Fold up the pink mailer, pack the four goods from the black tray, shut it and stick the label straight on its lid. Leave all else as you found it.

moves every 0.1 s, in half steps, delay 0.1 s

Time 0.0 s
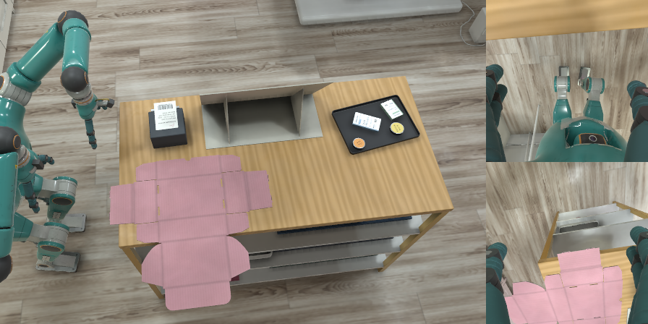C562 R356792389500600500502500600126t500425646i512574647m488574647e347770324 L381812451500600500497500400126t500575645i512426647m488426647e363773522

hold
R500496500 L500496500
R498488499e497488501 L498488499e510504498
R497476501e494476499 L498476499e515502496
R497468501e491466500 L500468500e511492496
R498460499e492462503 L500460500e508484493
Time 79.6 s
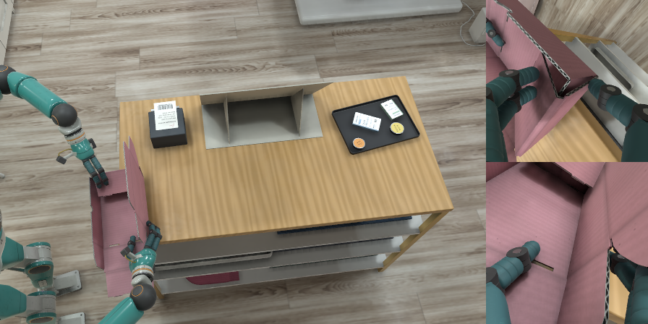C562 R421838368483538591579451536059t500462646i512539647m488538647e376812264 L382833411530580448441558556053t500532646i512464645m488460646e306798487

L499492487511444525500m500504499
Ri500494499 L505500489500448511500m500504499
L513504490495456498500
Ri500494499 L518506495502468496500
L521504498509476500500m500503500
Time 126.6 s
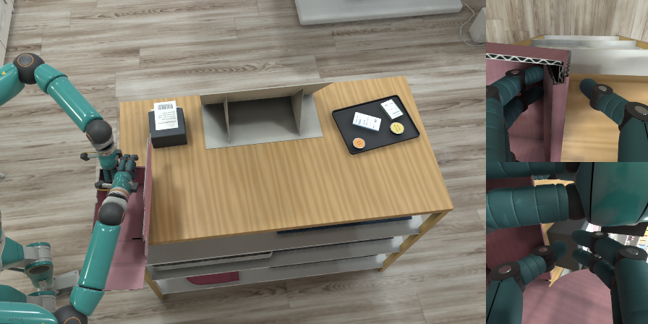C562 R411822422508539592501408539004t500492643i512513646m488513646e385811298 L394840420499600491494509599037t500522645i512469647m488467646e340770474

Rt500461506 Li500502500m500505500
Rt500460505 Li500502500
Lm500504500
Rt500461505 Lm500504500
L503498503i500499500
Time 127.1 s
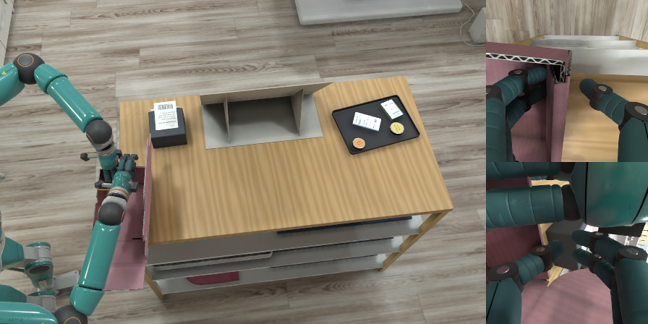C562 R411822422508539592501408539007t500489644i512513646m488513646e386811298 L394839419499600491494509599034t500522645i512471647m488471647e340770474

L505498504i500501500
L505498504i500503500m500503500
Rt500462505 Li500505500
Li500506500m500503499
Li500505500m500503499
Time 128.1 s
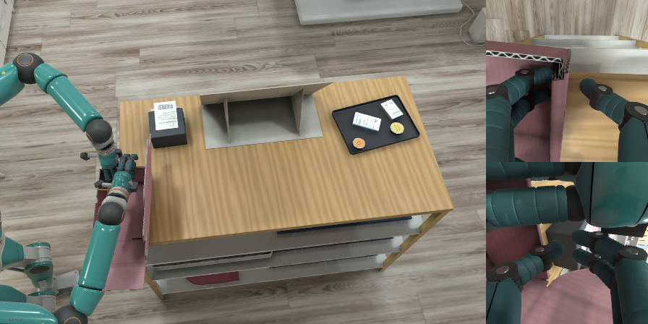C562 R411822422508539592501408539008t500488644i512513646m488513646e386811298 L395839420499600491494509599029t500522645i512477647m488475646e340770474

R503540497 L503502503502500501500t500495500i500502499m500504500
R503530497 L504500502508500501500i500501500
R503518499t500462505 L504498502517500501500i500500499m500504500
R503512499 L503496499525500502500t500495500i500501500m500505500
R502512496t500469503 L503498499530500502500t500495500i500501500m500499500
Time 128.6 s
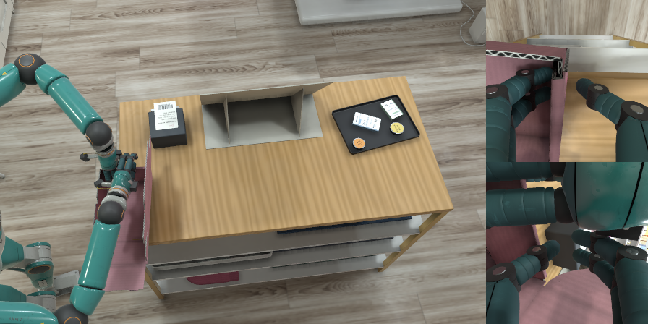C562 R411820422508539592501408540014t500482646i512513646m488513646e386810298 L395839420498600498494502600023t500518645i512478647m488477647e342769473

R502518495t500475502 L503498497530500502500i500500501m500499500
R502522495t500481502 L503500497528502501500t500495500i500499500
Rt500485501 L502500496526502501500t500495500
Rt500488501 L501500498522500501500
Rt500491501 L500502500512500503500t500495500i500501500
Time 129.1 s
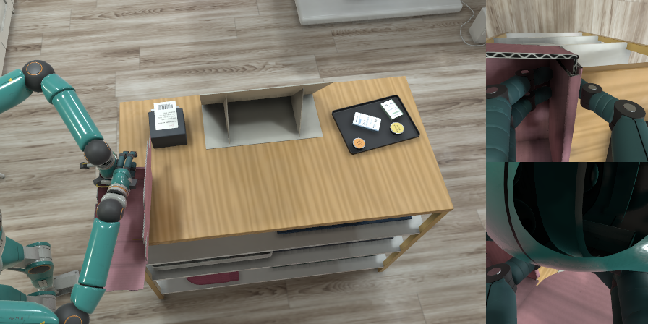C562 R411818423507539592501408539023t500473649i512513646m488513646e387809298 L395838420497597524495476597017t500511645i512477647m488476647e350767464

Rt500492501 L501502503504500502500t500497500m500501500
Rt500494501 Lt500495497i500506498m500506498
Rt500495501 Lt500488493i500512496m500512496
Rt500496501 Lt500482489i500518494m500518494
Rt500497501 Lt500484490i500516494m500517494
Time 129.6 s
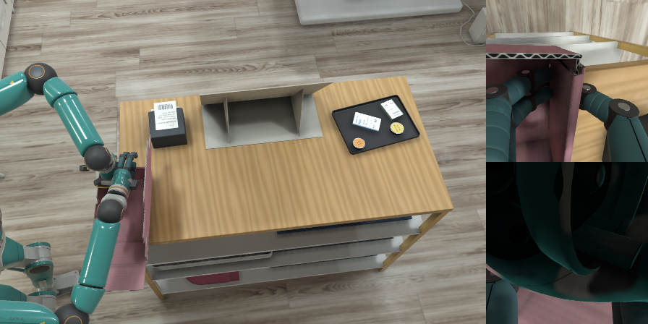C562 R411819422507540591501408540018t500478647i512513646m488513646e387810298 L395838420497596529495471596008t500504643i512480646m488479646e352767462

Rt500498501 L501502503496500500500t500484491i500516495
Rt500498501 L500502504489500500500m500516495
Rt500499501 L500502504483500499500
L500502504480500500500
Rt500499500 L499502506478500499500
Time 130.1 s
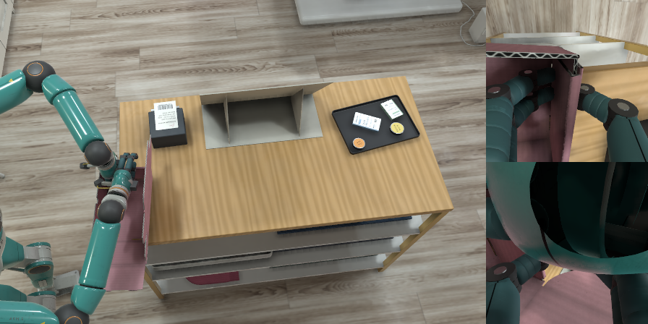C562 R411820422507540591502409540014t500482647i512513646m488513646e386810298 L395838421497598521495479598005t500503643i512482646m488480646e349767465

Rt500499500 L499502506477498498500
Rt500499500 L498504505477498498500e473502527
Rt500499500 L498504504477500498500
L498504504477500498500
Rt500499500 L498504504480500500500i500516494m500517494
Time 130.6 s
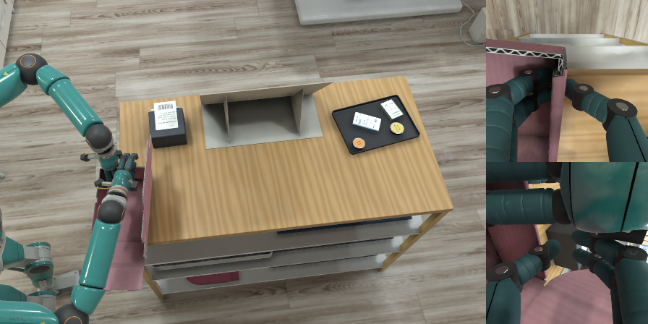C562 R411821422507541591502409541011t500484646i512513646m488513646e386810298 L395838421498600500494500600004t500502642i512481646m488480646e342768472

L499502502489500500500
L500502500
L500502500t500488493i500517493m500518493
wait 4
L498502499
L496504498
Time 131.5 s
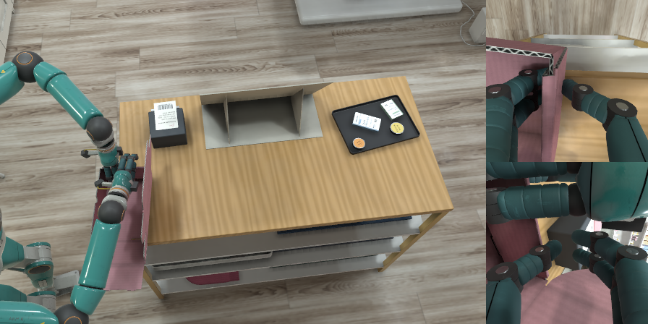C562 R411821422507541591502409541010t500486645i512513646m488513646e386810298 L395838422499600491494509599003t500501642i512481646m488480646e339769475

hold
hold
R500512504
R501522507
R499526506 L498504499505500502500
R500528504 L499504497513500501500
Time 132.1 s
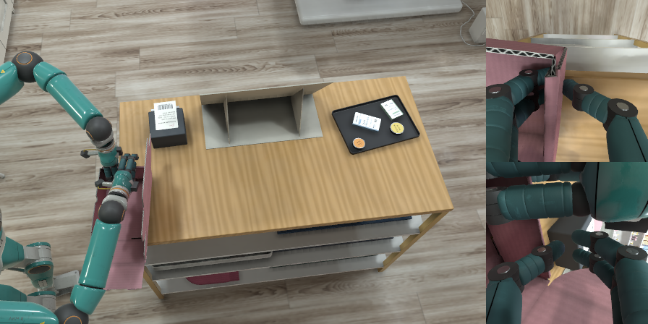C562 R411822422507541591502409541005t500490644i512513646m488513646e386810298 L395838422499600491494509599003t500502642i512482646m488481646e339769475

R501530503t500489504 L498504495517500501500
R500530500t500485505 L498504495521500503500
Rt500481507 L498504495523502504500
R502526501t500478508 L500504496523502504500
Rt500475509 L499504497521500503500i500514494m500515493
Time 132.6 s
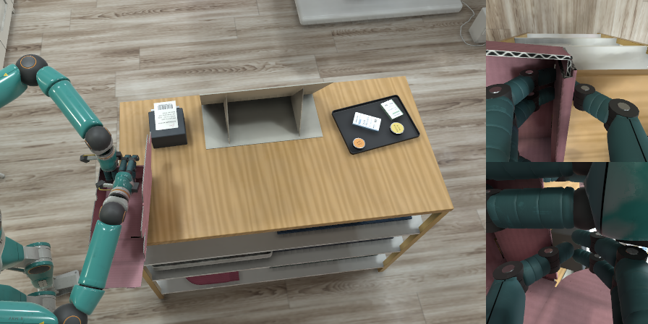C562 R411824423508540591502408540000t500498640i512513646m488513646e385811299 L395838421498600507494493600004t500503643i512483645m488482646e344768470

Rt500472509 L498506499517500501500
Rt500470509
Rt500468509
Rt500466509
Rt500465509
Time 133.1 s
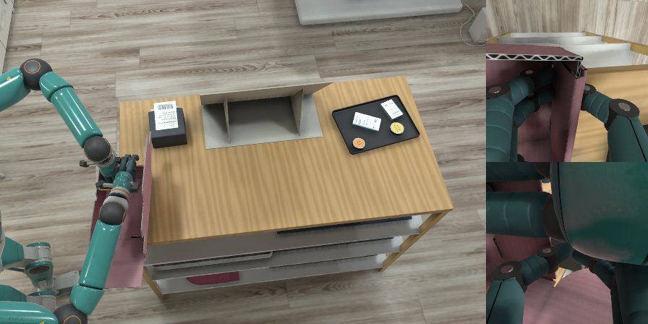C562 R411824423508539592501408539000t500496640i512513646m488513646e385811299 L395838421498598518494482598005t500504643i512483645m488482645e348767466

Rt500464509
R500536500t500463509
R500540500t500462509
R500544500t500460509
R502548501t500459508
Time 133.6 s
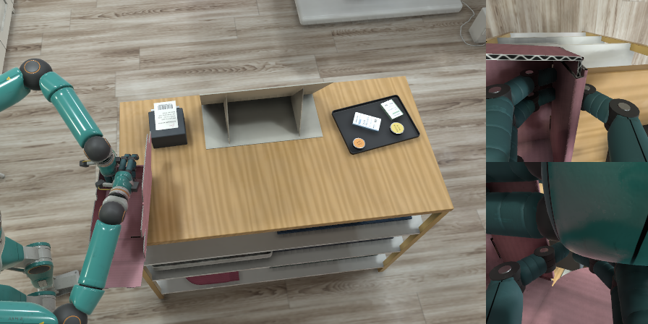C562 R411823423508539592501408539002t500494641i512513646m488513646e385811299 L395838421498598518494482598005t500504643i512483645m488482645e348767466

Rt500458508
R501548498t500456508 Lt500483491i500513495m500514495
Rt500455508
L500504500
hold
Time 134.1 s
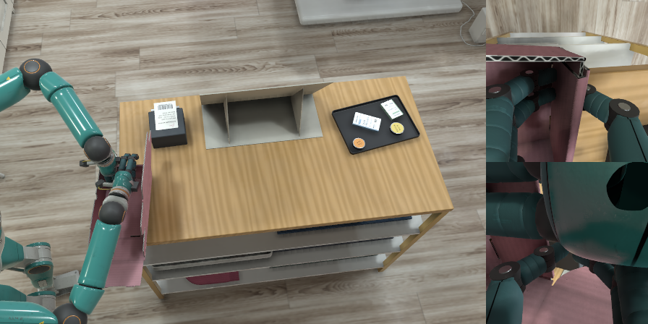C562 R411823423508538592501408538002t500493642i512513646m488513646e385812299 L395838421498598518494482598005t500505643i512483645m488482645e348767467

hold
L500506500t500486493i500511496m500513496
L498508499t500489495i500509497m500510497
Lt500491496i500507498m500508498
Lt500493497i500505499m500507498
Lt500493497i500504499m500505498
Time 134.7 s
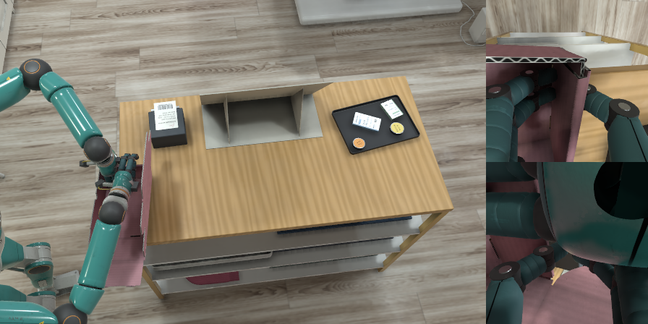C562 R411823423508538592501408538003t500493642i512513646m488513646e385812299 L395838421498598518494482598006t500505644i512483645m488482645e348767466

Lt500494498m500505499
Li500503499m500504499
hold
Lt500493497
hold
Lt500495498i500502500m500503500
Lt500498499i500501500m500501500
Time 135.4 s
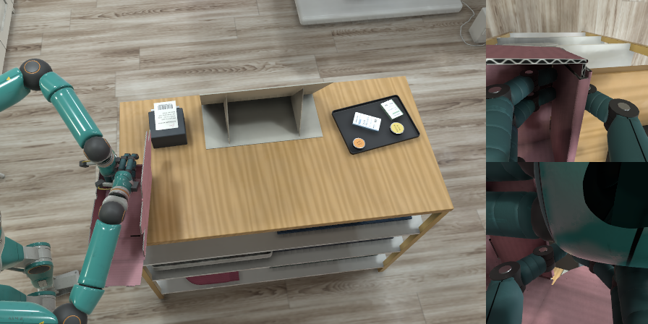C562 R411823423508538592501408538003t500493643i512513646m488513646e385812299 L394838421498598518494482598007t500506645i512483645m488482645e348767466

Lt500501500i500499500m500499500
Lt500502500i500498500m500498500
L502506501t500503500i500496500m500496500
Lt500504500i500495500m500495500
Lt500514500i500494500m500493500
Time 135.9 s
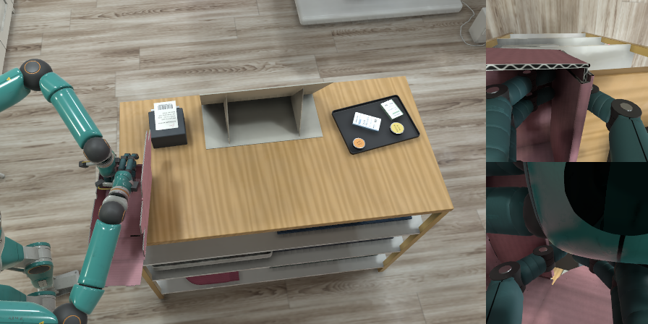C562 R411823423508538592501408538003t500492643i512513646m488513646e385812299 L394839421497598518494482598013t500509645i512480646m488479646e348768466

R502550496 Li500497501m500497501
Li500500501m500500501
Li500503501m500504501
Lm500505500
Lt500500501
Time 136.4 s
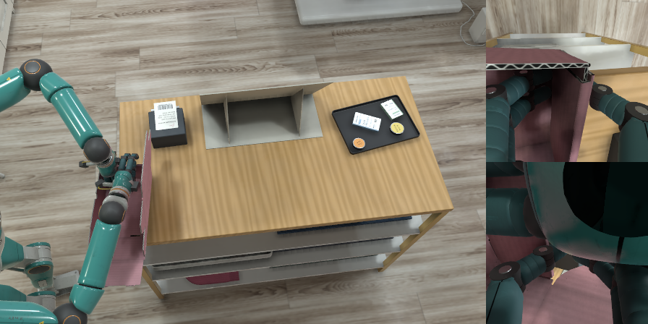C562 R411823423508538592501408538004t500492643i512513646m488513646e385812299 L394839421498598518494482598028t500522645i512477647m488476647e348768466

Lm500502500
hold
L504504502
hold
L503504503496500500500
L503504503491500500500
R502548496 L503506503487500501500
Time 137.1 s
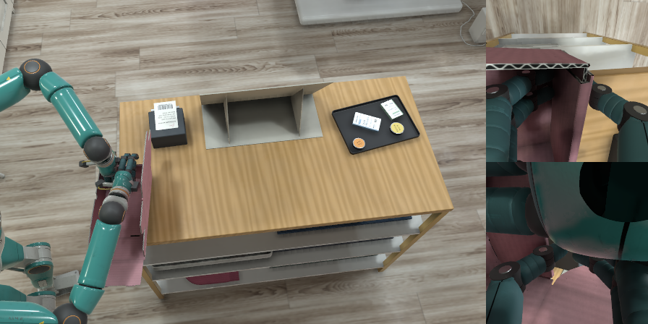C562 R411823423508538592501408538004t500492643i512513646m488513646e385812299 L394839421498599516494484598026t500522646i512479647m488479647e348768467

R502536496 L503506503485500500500
R502524496 L505506504483500499500
R501512498 L503506503480500500500
R501504498 L502506505483498499500
R502504501t500467503 L501504503489500500500
